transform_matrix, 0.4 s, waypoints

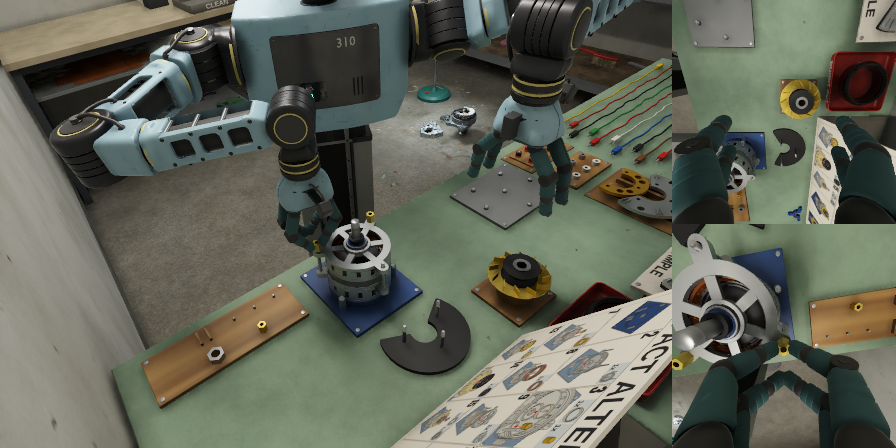R 367 -72 122, 0 0 -100, 35 -94 0, 5, tips 18 -11 129, 19 11 130, -19 5 128, -19 -4 128. L 423 240 220, 0 0 -100, 87 49 0, 108, tips 19 62 132, 19 -62 131, -19 -62 131, -19 63 131. Base. Camera 917 -51 611, -76 3 -65, 11 99 -9
right matrix: 0.935 0.354 -0.001 0.367 0.354 -0.935 -0.002 -0.072 -0.002 0.002 -1.000 0.122; gripper: 0.005; thumb: 0.018 -0.011 0.129; index: 0.019 0.011 0.130; middle: -0.019 0.005 0.128; ring: -0.019 -0.004 0.128
left matrix: -0.488 0.873 -0.002 0.423 0.873 0.488 0.005 0.240 0.005 0.001 -1.000 0.220; gripper: 0.108; thumb: 0.019 0.062 0.132; index: 0.019 -0.062 0.131; middle: -0.019 -0.062 0.131; ring: -0.019 0.063 0.131
base: 0.000 0.000 0.000

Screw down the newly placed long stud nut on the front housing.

right matrix: 0.907 -0.422 0.003 0.368 -0.422 -0.907 0.002 -0.056 0.002 -0.003 -1.000 0.123; gripper: 0.000; thumb: 0.018 -0.007 0.127; index: 0.019 0.003 0.126; middle: -0.019 -0.001 0.124; ring: -0.019 0.002 0.124
left matrix: -0.482 0.876 0.001 0.423 0.876 0.482 0.003 0.240 0.003 0.002 -1.000 0.220; gripper: 0.109; thumb: 0.019 0.062 0.131; index: 0.019 -0.063 0.131; middle: -0.019 -0.063 0.132; ring: -0.019 0.063 0.132
